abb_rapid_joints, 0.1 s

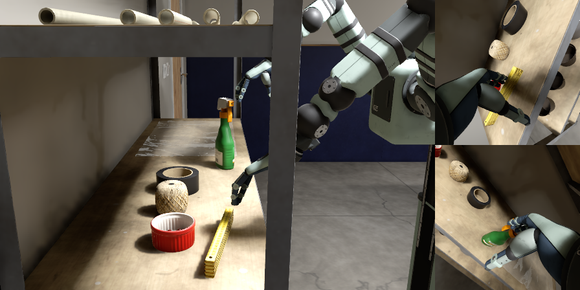R joints 148 8 58 105 57 -13 5, 493 -22 228, 0 0 -100, 100 0 0, 81, tips 13 -10 103, 18 89 104, 3 90 105, -11 90 102. L joints 150 37 -9 108 2 -4 -58, 513 375 70, 3 14 -99, -94 34 2, 81, tips 13 10 103, 18 -89 104, 3 -89 105, -11 -90 102. Torso joints 789. Camera 599 1175 410, 1 -97 -26, -100 -1 0
T_ROB_R: MoveAbsJ [147.9,7.8,58.3,104.7,57.4,-13.1,4.8], vmax, fine, tool0;
T_ROB_R: g_MoveTo 80.6;
T_ROB_R: Set_thumb [12.5,-10.3,103.3];
T_ROB_R: Set_index [17.8,89.0,104.3];
T_ROB_R: Set_middle [3.3,89.6,105.3];
T_ROB_R: Set_ring [-10.6,89.9,102.2];
T_ROB_L: MoveAbsJ [150.1,37.3,-8.7,108.2,1.8,-3.8,-58.4], vmax, fine, tool0;
T_ROB_L: g_MoveTo 80.6;
T_ROB_L: Set_thumb [12.6,10.3,103.3];
T_ROB_L: Set_index [17.7,-89.0,104.3];
T_ROB_L: Set_middle [3.4,-89.5,105.3];
T_ROB_L: Set_ring [-10.5,-90.1,102.1];
Set_torso [788.8];

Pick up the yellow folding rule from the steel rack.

T_ROB_R: MoveAbsJ [148.0,7.8,58.3,104.7,57.4,-13.2,4.8], vmax, fine, tool0;
T_ROB_L: MoveAbsJ [149.9,40.6,-3.2,107.4,7.5,-2.7,-61.1], vmax, fine, tool0;
